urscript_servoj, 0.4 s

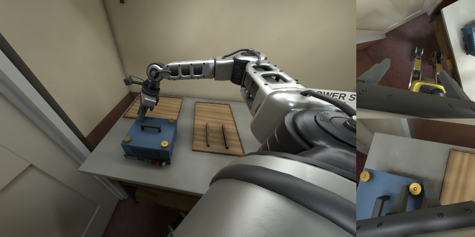R joints 90 56 -97 94 -78 58 -29, 515 -206 105, 22 42 -88, 89 -45 1, 34. L joints 155 50 -111 116 -41 100 -117, 282 192 366, 0 0 -100, 0 -100 0, 110. Torso joints 351. Base. Head -42 42. Camera 102 -57 451, 55 -50 -67, -67 -74 0
servoj([1.5749, 0.9690, -1.6890, 1.6466, -1.3533, 1.0149, -0.5026]) # right
rq_move(176) # right
servoj([2.6981, 0.8673, -1.9348, 2.0294, -0.7174, 1.7535, -2.0341]) # left
rq_move(0) # left
set_torso([0.351])
set_base([0.000, 0.000, 0.0000])
set_head([-0.7408, 0.7300])

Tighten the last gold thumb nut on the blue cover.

servoj([1.6355, 0.7025, -1.7200, 1.3892, -1.3498, 1.4186, -1.2335]) # right
servoj([2.7003, 0.8655, -1.9331, 2.0239, -0.7142, 1.7580, -2.0355]) # left
set_torso([0.349])
set_base([0.000, 0.000, 0.0003])
